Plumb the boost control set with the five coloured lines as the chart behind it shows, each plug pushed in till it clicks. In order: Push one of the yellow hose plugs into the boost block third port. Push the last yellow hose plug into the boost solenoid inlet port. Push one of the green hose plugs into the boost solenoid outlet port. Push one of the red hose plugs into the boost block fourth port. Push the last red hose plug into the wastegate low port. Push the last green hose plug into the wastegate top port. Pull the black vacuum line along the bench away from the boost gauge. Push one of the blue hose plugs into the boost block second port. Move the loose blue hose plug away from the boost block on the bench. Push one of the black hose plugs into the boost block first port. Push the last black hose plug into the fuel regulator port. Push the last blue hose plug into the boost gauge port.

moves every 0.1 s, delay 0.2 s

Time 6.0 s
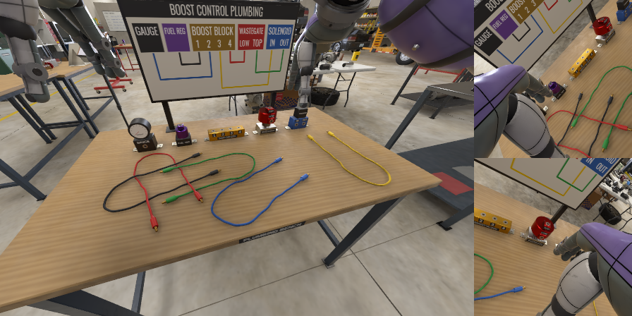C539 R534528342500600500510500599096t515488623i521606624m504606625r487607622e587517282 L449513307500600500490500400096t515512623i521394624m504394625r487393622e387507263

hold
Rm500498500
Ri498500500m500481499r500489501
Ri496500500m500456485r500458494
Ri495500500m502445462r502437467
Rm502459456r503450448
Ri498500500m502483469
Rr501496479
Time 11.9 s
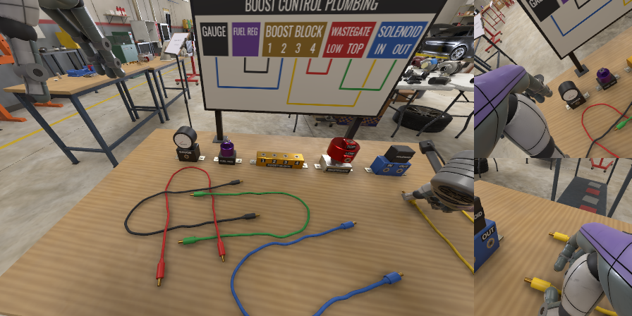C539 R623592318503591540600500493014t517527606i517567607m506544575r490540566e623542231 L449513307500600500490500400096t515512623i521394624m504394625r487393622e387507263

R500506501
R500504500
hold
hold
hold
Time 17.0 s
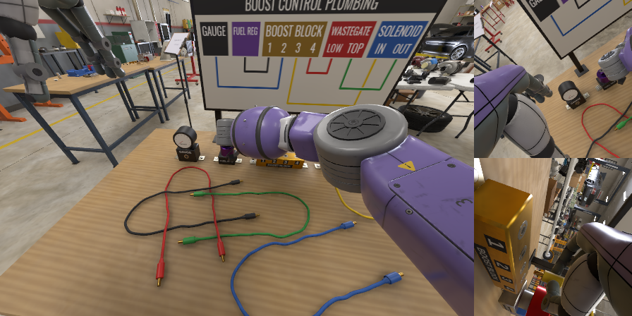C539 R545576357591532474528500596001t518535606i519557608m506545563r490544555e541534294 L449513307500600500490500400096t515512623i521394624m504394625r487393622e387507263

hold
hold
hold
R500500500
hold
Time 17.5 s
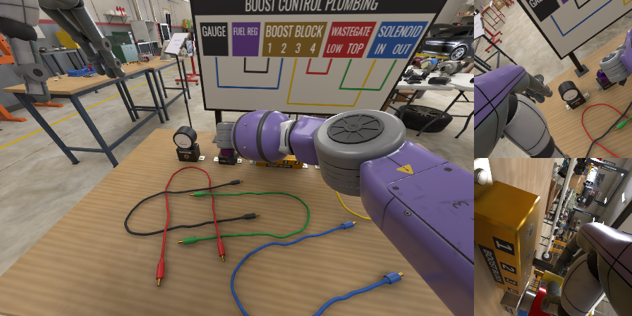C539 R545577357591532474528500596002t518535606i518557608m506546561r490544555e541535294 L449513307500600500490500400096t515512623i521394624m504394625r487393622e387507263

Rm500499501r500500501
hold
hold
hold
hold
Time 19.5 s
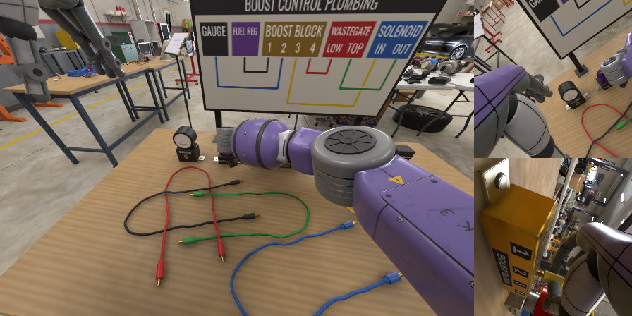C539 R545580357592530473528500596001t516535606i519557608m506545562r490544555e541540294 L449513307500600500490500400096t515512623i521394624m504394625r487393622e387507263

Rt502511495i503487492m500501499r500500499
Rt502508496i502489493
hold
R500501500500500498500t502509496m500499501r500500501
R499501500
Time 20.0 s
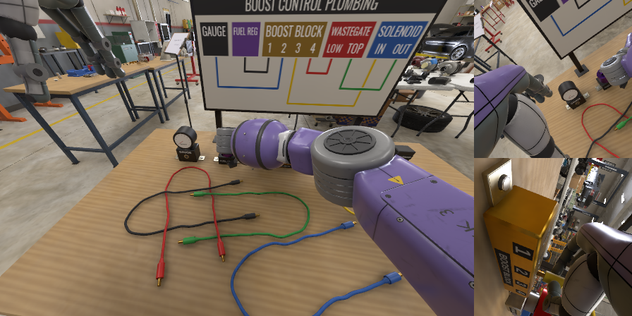C539 R545580357592530473528500596002t517535606i518557608m506546562r490544555e541540294 L449513307500600500490500400096t515512623i521394624m504394625r487393622e387507263

R499503499500500498500t502510495i503488492
R500505498t502511495
R500507498i503487492
R500508498t503514493i504484490
R500509499t503517490i504482487
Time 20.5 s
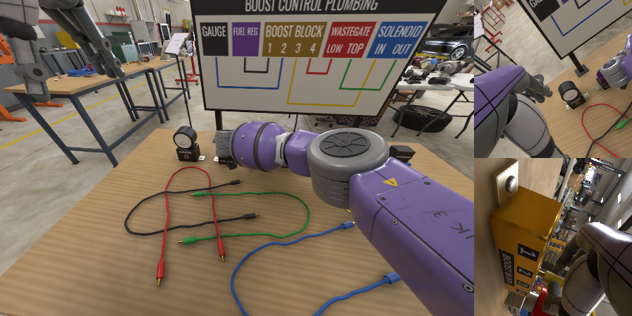C539 R544580357593527474528499596001t517535606i518557608m506545563r490544556e540542294 L449513307500600500490500400096t515512623i521394624m504394625r487393622e387507263

R499510498t504520489i505480485
R499512498t504521488i505478483
R499513498t504521487i505478484
R499513498
R499509498
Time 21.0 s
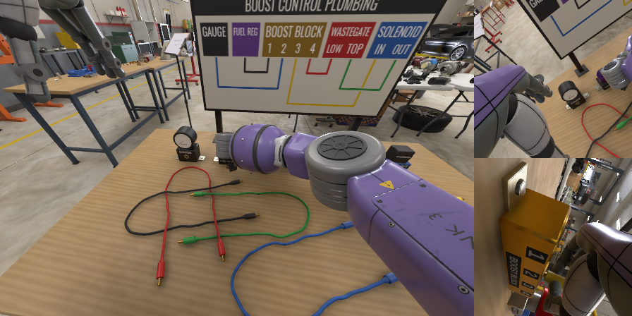C539 R544582357593527474528498596000t516536605i518558608m506545563r490544556e539543294 L449513307500600500490500400096t515512623i521394624m504394625r487393622e387507263

hold
hold
R500505500t504514492i504484490
R501502501t501503498i501496498
R501502501t500499500i500501500
R501502500499500500500t500499500
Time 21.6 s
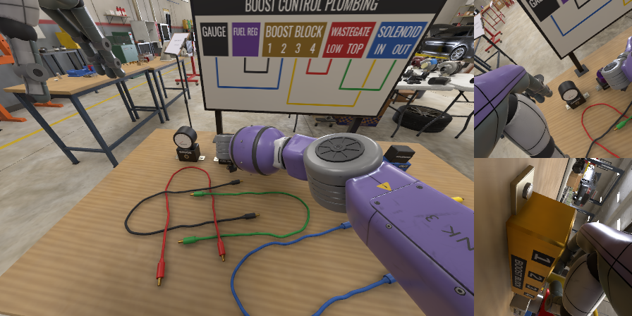C539 R545583357592528474528499596001t515536605i518558608m506545563r490544556e539543294 L449513307500600500490500400096t515512623i521394624m504394625r487393622e387507263

R500501500t500498500i500502500
R498500501t500497500i500502500
R495499502t501493500i499507499m500499503r500499502
R492497503t502491500i499508499m500499507r500499505
R487494505t502495501i499505500m500498507r500499505
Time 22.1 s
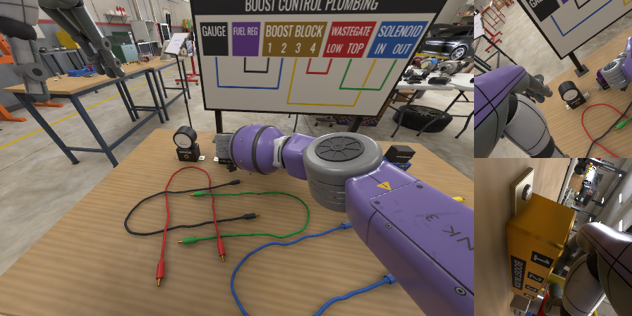C539 R544583357592527473528500596006t514532605i518561609m506545563r490544556e537543293 L449513307500600500490500400096t515512623i521394624m504394625r487393622e387507263

R486490507i500502500m500500506r500499505
R490480509m500500505r500499505
R498470511r500498504
R506462510502501501500r500499503
R513459508505503503500
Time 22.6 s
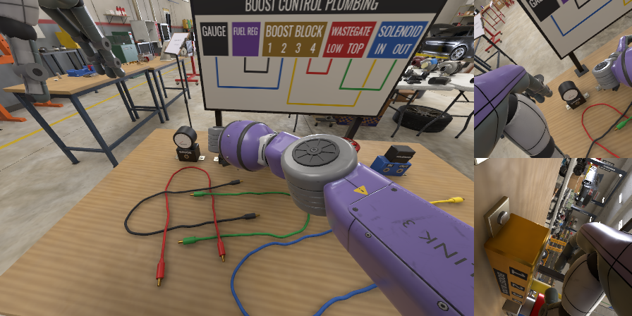C539 R539576361592527473528500596015t517526606i517568608m506543573r490541564e529541292 L449513307500600500490500400096t515512623i521394624m504394625r487393622e387507263

R525463501510507506500m500500501
R535470494514512509500
R542478489517515511500
R545482486520517512500e549478499
R547485484521519512500e547474496
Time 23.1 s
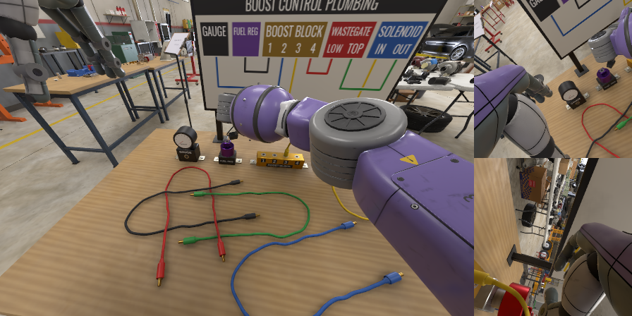C539 R550558361585542467541488591015t517526606i517568608m506543574r490541566e544527294 L449513307500600500490500400096t515512623i521394624m504394625r487393622e387507263

R545489484521519510500e538474492
R546491483521521509500e536475489
R546494483521521509500e535478487
R546496483522521508500e535483486
R544499484521521507500e533490486
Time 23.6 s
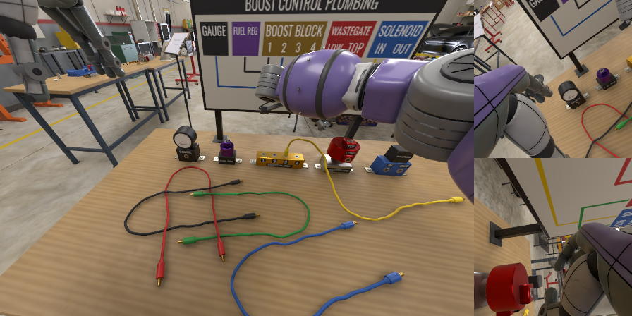C539 R574552352561570464572468561015t517526606i517568608m506543574r490541566e567514290 L449513307500600500490500400096t515512623i521394624m504394625r487393622e387507263

R543501484520522506500e530492485
R541503484519521505500e528495486
R540506483519522504500e528499485
R538508483518522503500e526502485
R538510483518522502500e525505486
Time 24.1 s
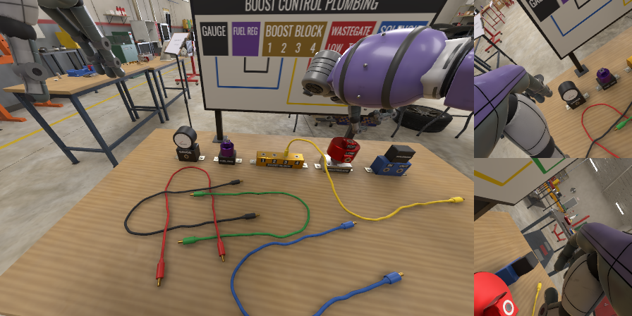C539 R597554344540588476592463515015t517526606i517568608m506543574r490541566e583510282 L449513307500600500490500400096t515512623i521394624m504394625r487393622e387507263

R538512483518522502500e524507487
R536515483516522501500
R536517482516523500500
R534519482516524500500e517507487
R533522481515524499500e515508489
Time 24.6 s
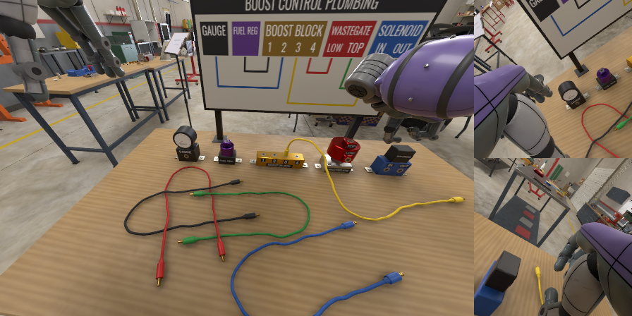C539 R616560335530595492588469464015t517526606i517568608m506543574r490541566e596514275 L449513307500600500490500400096t515512623i521394624m504394625r487393622e387507263

R532523481515524498500e515512490
R532527481515525498500e514515491
R530529481514525498500
R529531480513525498500
R526532481512524497500
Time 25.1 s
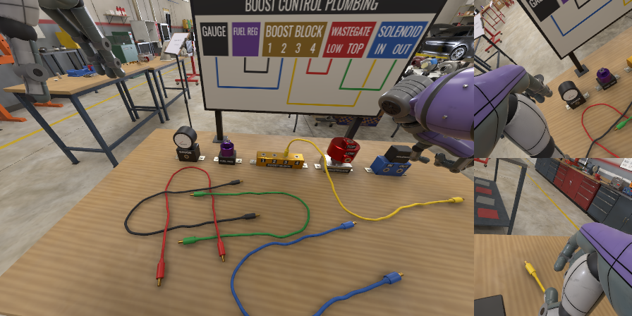C539 R634574326532595506561484422015t517526606i517568608m506543574r490541566e604521269 L449513307500600500490500400096t515512623i521394624m504394625r487393622e387507263

R523531482510523497500
R517523487507518498500
R511515492505512498500
R504507497
hold
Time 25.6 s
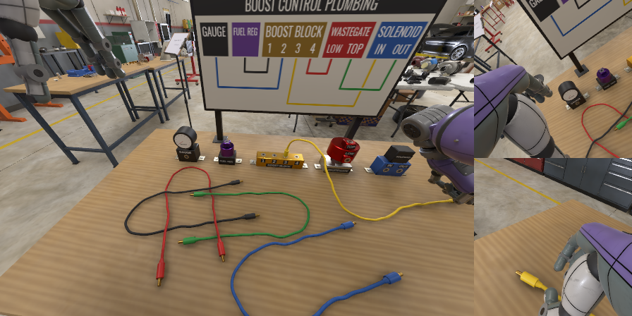C539 R646589317539592508525498403015t517526606i517568608m506543574r490541566e606530268 L449513307500600500490500400096t515512623i521394624m504394625r487393622e387507263

R500500500500500500500
hold
R501500500
R506502501500503500500
R511505502500507500500
R515510503500508501500
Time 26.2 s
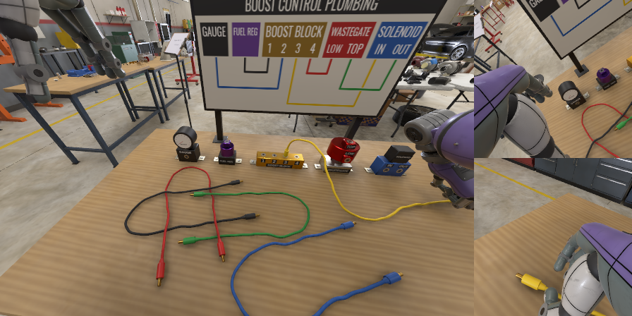C539 R647590316540591509522499402015t517526606i517568608m506543574r490541566e606531268 L449513307500600500490500400096t515512623i521394624m504394625r487393622e387507263

R515513504501507501500
R510513502
R504510501500501499500
R502507500
R500504501
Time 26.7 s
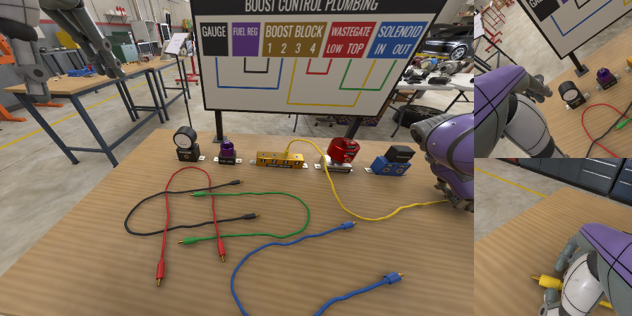C539 R654595317540592505511500401015t517526606i517568608m506543574r490541566e596539277 L449513307500600500490500400096t515512623i521394624m504394625r487393622e387507263

R500502500
hold
Rt500500501
hold
Rt500502500i500497500
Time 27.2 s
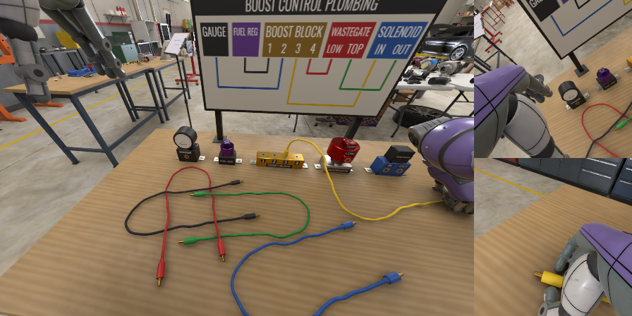C539 R654597317540591505511500401014t517527606i517568608m506543574r490541566e595540278 L449513307500600500490500400096t515512623i521394624m504394625r487393622e387507263

R501501500t500505500i500495500
hold
Ri500495500
Ri501495500
Rt500501500i501495500
Rt500502500i501495500
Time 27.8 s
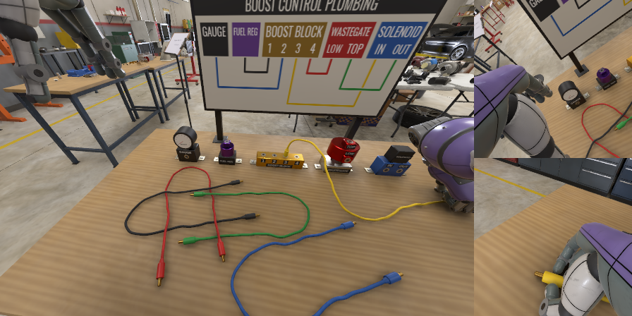C539 R654597317540591504511500401006t517531606i518561608m506543574r490541566e595541278 L449513307500600500490500400096t515512623i521394624m504394625r487393622e387507263

Rt500503500i500495500
Rt500503499i500497498
Rt501512494i502489493m500500497r500500498
R500501500t502520488i504482487r500500497
Rt502517491i503484490m500500497
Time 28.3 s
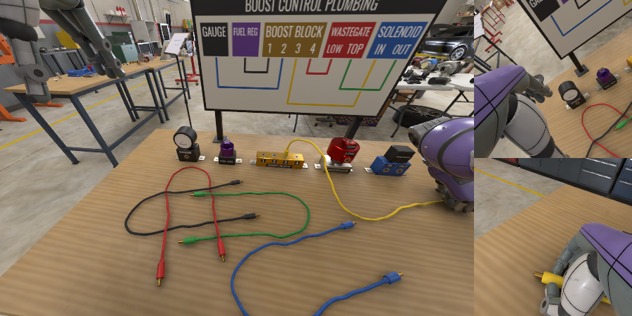C539 R654597317540591504511500401002t518533606i519557607m506543574r490541565e595541278 L449513307500600500490500400096t515512623i521394624m504394625r487393622e387507263

Rt502513494i503487493m500500497r500500497
Rt501510496i501490495m500500497r500500497
Ri502490495m500500497
Rm500500497r500500497
hold
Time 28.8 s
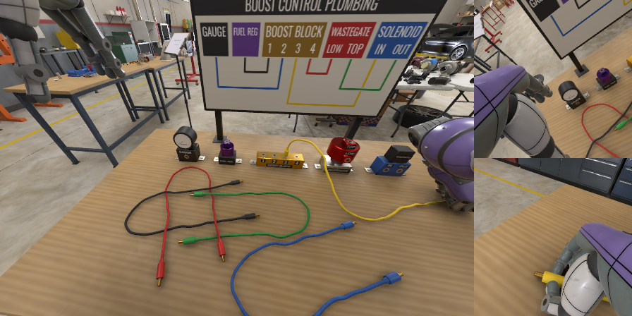C539 R654597317540591504511500401001t518534606i518557607m506543569r490541561e595540278 L449513307500600500490500400096t515512623i521394624m504394625r487393622e387507263

Rm500500497r500501497
hold
hold
Rm500501498r500501499
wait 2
R500501499
hold
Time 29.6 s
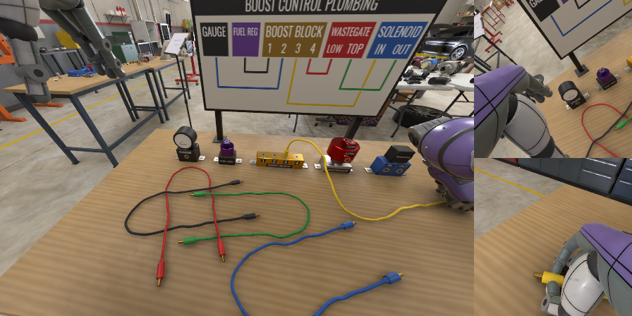C539 R654597317540591504511500401001t518534606i520557608m506544563r490542556e595540278 L449513307500600500490500400096t515512623i521394624m504394625r487393622e387507263

Rt502511494i501488493m500501499r500501499
Rt502514493i502486492
R500498500t503517490i502483489
R500494500500499500500t502513493i501487492
R498489501500497500500t501510495i502490495
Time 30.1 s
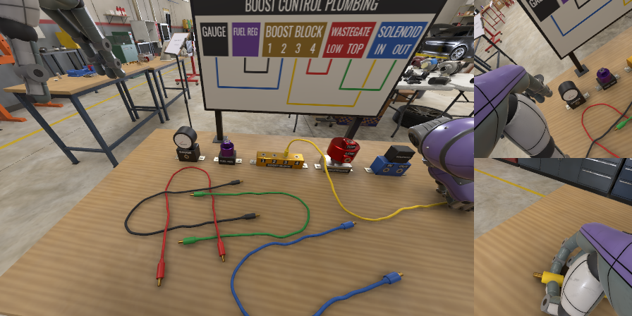C539 R654597317540591504511500401002t518534606i519557607m506545562r490543556e596540277 L449513307500600500490500400096t515512623i521394624m504394625r487393622e387507263

R495484502500492500500
R490483504500486501500t501511494i501489493
R485486505500479501500
R480490506499475501500t502514492i503486491
R476493508499473501500t502516491i503485490
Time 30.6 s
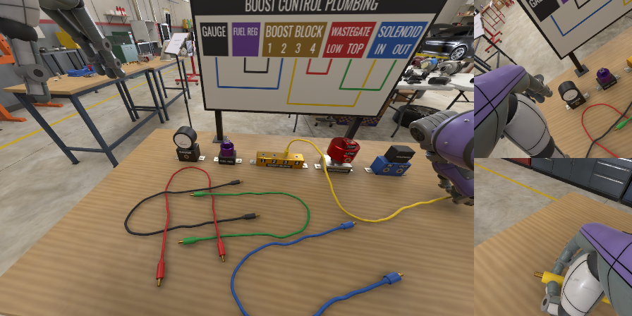C539 R651590319539592511527500404002t518534606i518557608m506545562r490543555e606530267 L449513307500600500490500400096t515512623i521394624m504394625r487393622e387507263

R474495510499472501500t503518489i504483488
R473498510500472501500t503520487i504481486
R473500510499472501500t503522486i504479485
R473502510499472501500e507494487 Le500501500
R474504510499473501500e506496489
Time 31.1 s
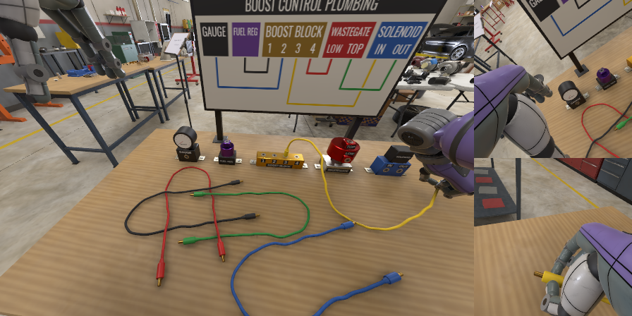C539 R637587324528592527571499430001t518535606i519557607m506545562r490543555e614525257 L449513307500600500490500400096t515512623i521394624m504394625r487393622e387507263

R476507509499473501500e507499487
R479508509500473502500t503520487i505480486e507501487
R482509509500475502500t502517490i503484489
R488508511500481501500t502519488i504482487
R494505513500488500500t503521487i505480486
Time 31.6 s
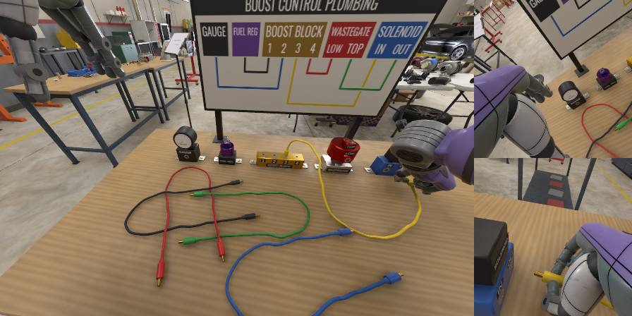C539 R624590329510593535596500473001t518535606i519557608m506545562r490543555e617524251 L449513307500600500490500400096t515512623i521394624m504394625r487393622e387507263

R498503512500494500500t502517490i503483489
R500501509t502513493i503487492m500500499r500501499
R500500505t501510495i502490494
hold
Rm500500501r500499500
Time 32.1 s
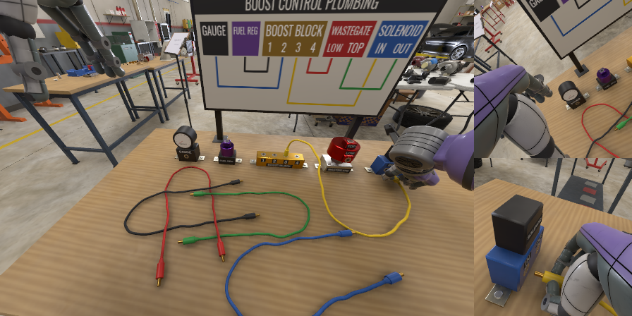C539 R621592335504593536599500489001t518535606i518557608m506545562r490544555e616524253 L449513307500600500490500400096t515512623i521394624m504394625r487393622e387507263

hold
R501500500500499500500
hold
hold
hold
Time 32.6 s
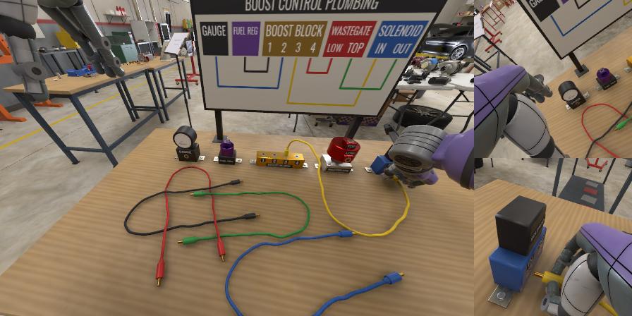C539 R621592335504593537599500490002t518534606i518557608m506545562r490543555e616524252 L449513307500600500490500400096t515512623i521394624m504394625r487393622e387507263

R499499502
R499498504500501500500
R500498505
R500500504
R500501503
R501501502
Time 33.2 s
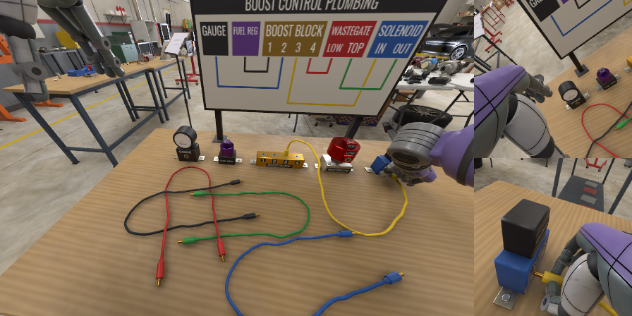C539 R621591337504593536599500489002t518534606i518557608m506545562r490543555e615524254 L449513307500600500490500400096t515512623i521394624m504394625r487393622e387507263

R501501502
R501501502
hold
R500499501t502513493i503487493r500500501
Rt502515492i503485491
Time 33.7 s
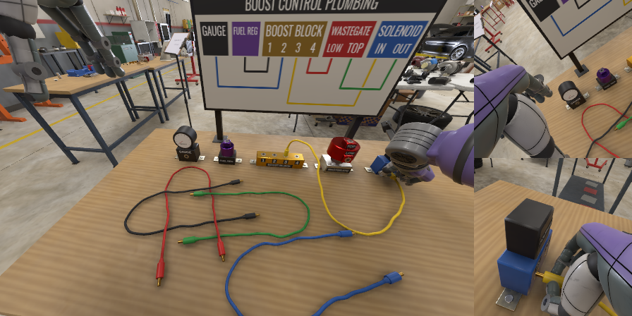C539 R621592338504593536599500489002t517534606i518557608m506545562r490543555e615524255 L449513307500600500490500400096t515512623i521394624m504394625r487393622e387507263

Rt503517490i504483489
Rt503519488i504482487
Rt503521486i505480485
Rt503522486i505479485
R500500501501500500500
R500500502501501500500
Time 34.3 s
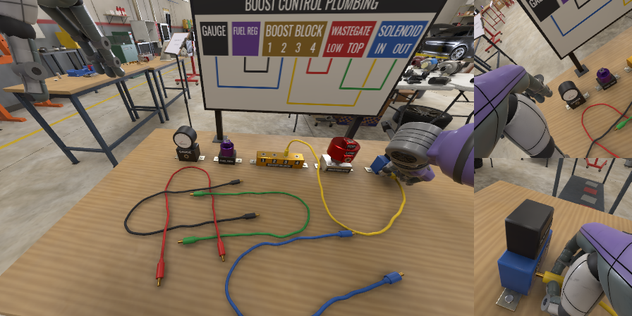C539 R621591338504593536599500489001t518535606i519557608m506545562r490543556e615524255 L449513307500600500490500400096t515512623i521394624m504394625r487393622e387507263

R500500504
R499500506
R499500508
R498499509
R498499509
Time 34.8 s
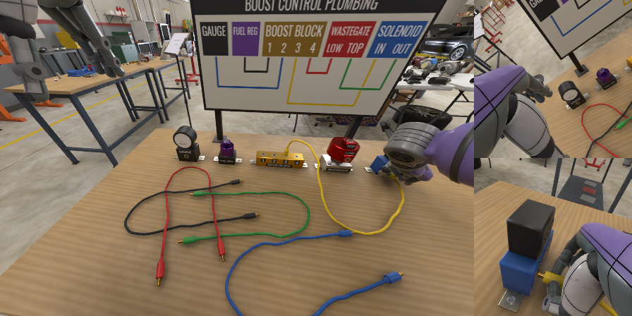C539 R621592339505593537599500487001t517535606i518557608m506545562r490543556e614525256 L449513307500600500490500400096t515512623i521394624m504394625r487393622e387507263

R498499510
R498499512
R499499513
R499499513
hold
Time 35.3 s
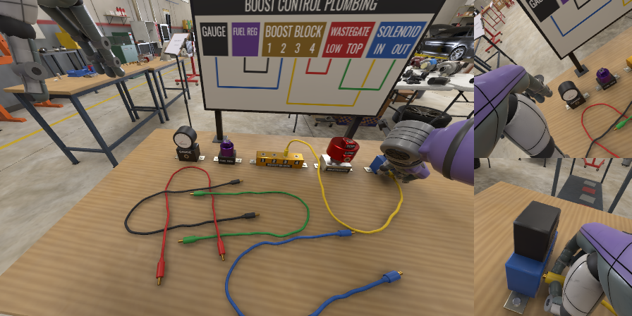C539 R621592342505593537599500487001t515536605i518557608m506545562r490543556e613525259 L449513307500600500490500400096t515512623i521394624m504394625r487393622e387507264

hold
hold
R498499505t504512494i503487493
R497499502t500501500i500498500
Rt500499500i500501500
R498500502t500498500
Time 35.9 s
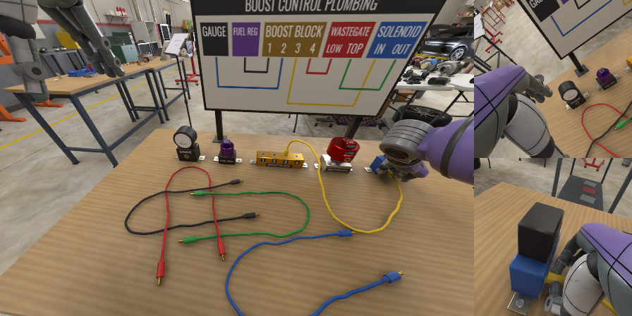C539 R621591341505593537599500487001t515536605i518558608m506545562r490543556e613525258 L449513307500600500490500400096t515512623i521394624m504394625r487393622e387507263

R499499501t500497500i500500499
R499498500t500497501i500501499
R499494499t500492502i499508499m500499504r500499503
R498490498t502494501i499509499m500499506r500497506
R497482496500499500500t502496500i499506500m500500506r500497507
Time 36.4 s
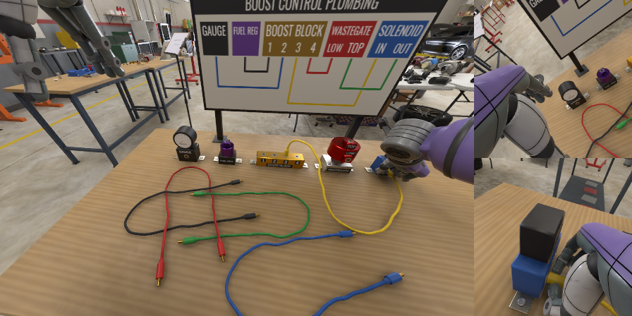C539 R621591341504593537599500488007t514532606i518562608m506545563r490543556e613524257 L449513307500600500490500400096t515512623i521394624m504394625r487393622e387507263

R493474495500496500500i500501500m500500506r500499506e504488490
R484467494500492500500t501500500m500499505r500500504e505484486
R474461495500487500500m500499504
R465461495500484501500t501500500
R459462495500482501500m500500501r500500501e504496490
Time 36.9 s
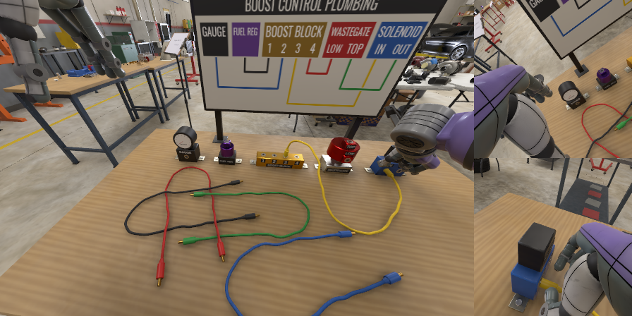C539 R615577339501592538600500497015t516526606i517568608m506544572r490540565e615518252 L449513307500600500490500400096t515512623i521394624m504394625r487393622e387507263

R454466495500481500500m500500501e502496494
R450470495500481500500e498492500
R446474494500481501500e495487503
R443478494500481501500e495493507
R441483494500481501500e493496512
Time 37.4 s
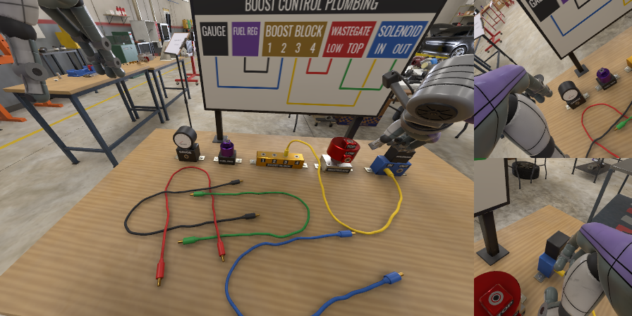C539 R591559336488592537595500530014t517527606i517568608m506543574r490540566e615514249 L449513307500600500490500400096t515512623i521394624m504394625r487393622e387507263

R439488494500480501500e490494515
R438492494500481501500e487490517
R437496494500481501500e484490520
R438500494500481501500e482492522
R437505493500480501500e479494524
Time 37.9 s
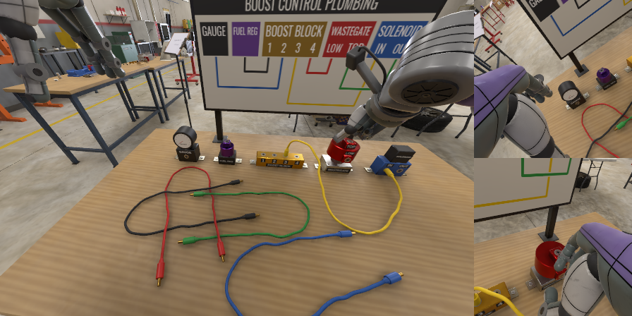C539 R558551332476592530579501561014t517527606i517568608m506543574r490540566e609510258 L449513307500600500490500400096t515512623i521394624m504394625r487393622e387507263

R437510494500480501500e477495525
R439514494501481501500
R440518494501481501500
R441522494500481501500
R444526495500481501500
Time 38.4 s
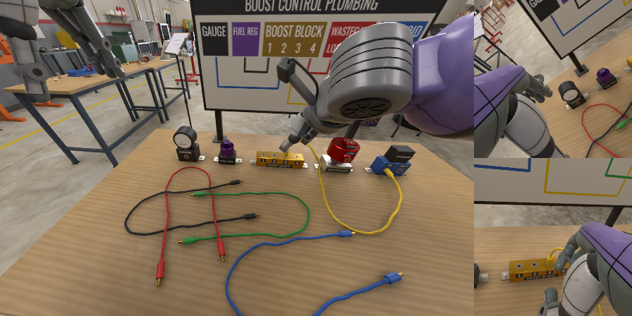C539 R524556329466592520552501585014t517527606i517568608m506543574r490540566e596508272 L449513307500600500490500400096t515512623i521394624m504394625r487393622e387507263

R446531495500481501500e472513524
R450535496501481501500
R452539496501481501500
R457541497500482501500
R464541498500483501500
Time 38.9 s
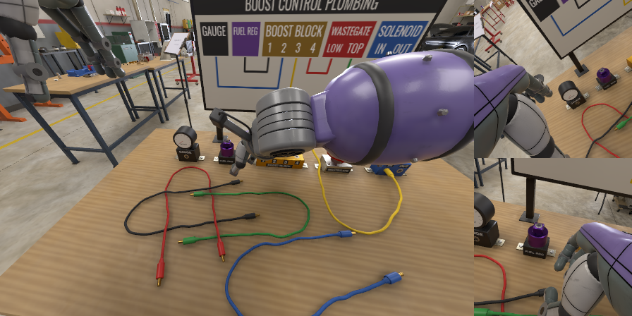C539 R494572325460592507519501598014t517527606i517568608m506543574r490540566e580517285 L449513307500600500490500400096t515512623i521394624m504394625r487393622e387507263

R475532499501487501500
R485522499501492501500
R494511500
R499504501
hold
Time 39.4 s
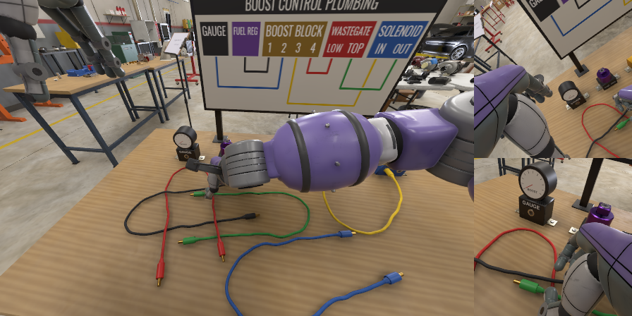C539 R479589324459591497495501600014t517527606i517568608m506543574r490540566e573527290 L449513307500600500490500400096t515512623i521394624m504394625r487393622e387507263

hold
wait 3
R500499501
hold
hold
hold
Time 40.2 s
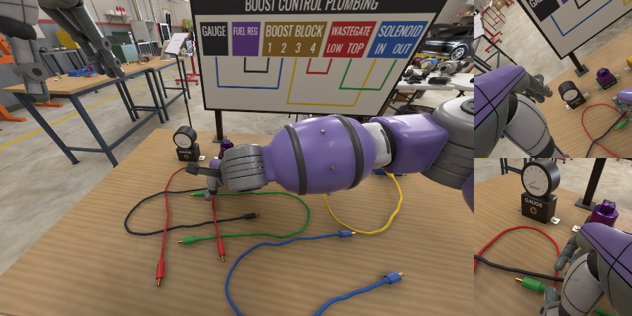C539 R479589324459591498495500600014t517527606i517568608m506543574r490540566e573527290 L449513307500600500490500400096t515512623i521394624m504394625r487393622e387507263

R494503499t500504500i500495500
R488507498t501506498i501494498m500500499r500500499e488502504
R485512497t500501500i500498500m499500500r500500501
R486514498t500502499i500497499m499500500r500500499
R491514499t501509497i502490496m500500498r500500498
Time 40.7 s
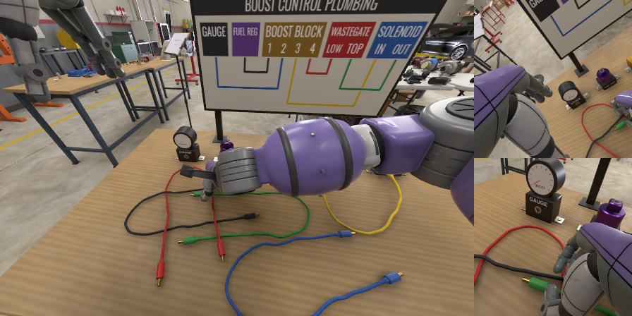C539 R475592324459591498495500600008t518531605i518564607m506543574r490540566e569529292 L449513307500600500490500400096t515512623i521394624m504394625r487393622e387507263

R496511500t500501500i500500501m500500501r500499500
R499507500t501504499i501495499m501500499r500500499
R500505499t500497502i499504503m500500502r500500502
Ri499504502
Rt499496502i498506503
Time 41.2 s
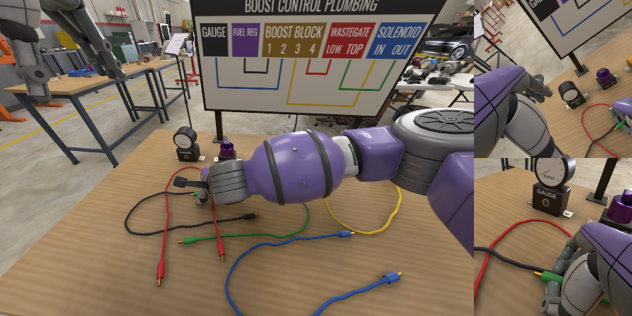C539 R472596324459591498495500600002t518534605i519560606m506543573r490540565e566533293 L449513307500600500490500400096t515512623i521394624m504394625r487393622e387507263

Rr500501502
Rt499500500i499505503
Rt500500499
Ri499505503
Rt500503500i499501503r500501500
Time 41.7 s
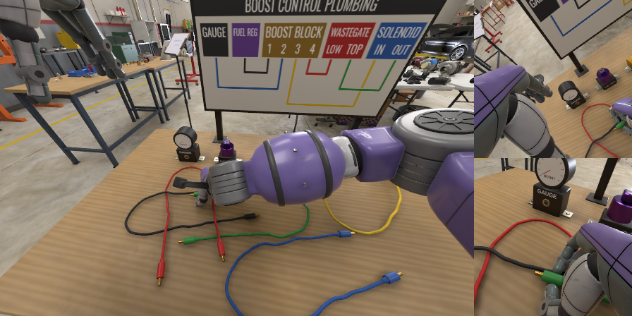C539 R472596323459591499495500600007t517531607i518562607m506543575r490540567e566533293 L449513307500600500490500400096t515512623i521394624m504394625r487393622e387507263

Rt500505500i500497501r500500499
R500503501i500496501
Rt500503500i500496501
Rt500501498i500498499
R499503499t501511493i502489494m500500497r500500498
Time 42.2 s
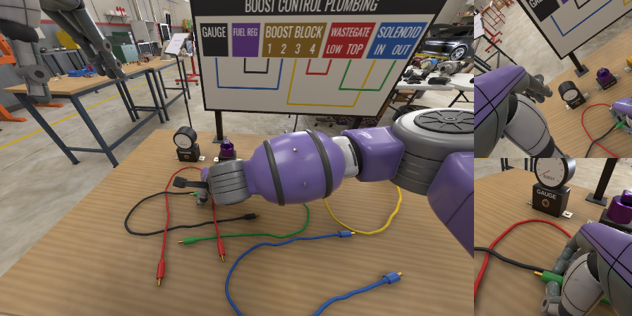C539 R472596324459591499496499600002t517534607i518559607m506543574r490540565e566532293 L449513307500600500490500400096t515512623i521394624m504394625r487393622e387507263

Rt503520487i504482488r500500497
Rt503522486i504480487m500500497
Rm500500497r500500497
Rt503522486i504479487m500500497r500500497
Rm500500497
